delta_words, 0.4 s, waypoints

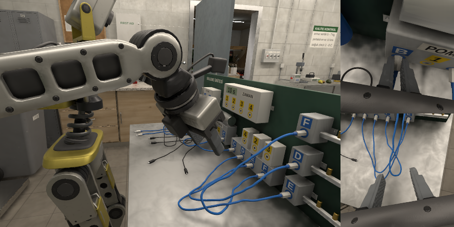R 77 159 324, 48 80 35, 60 0 -80, 45. L 238 372 930, 64 75 14, 22 0 -98, 12. Base. Camera 445, 0 29 96, 100 -1 0

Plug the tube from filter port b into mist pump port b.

R right 3 down 2 tipaway 0 L left 2 tipaway 0 close 12 B500500500
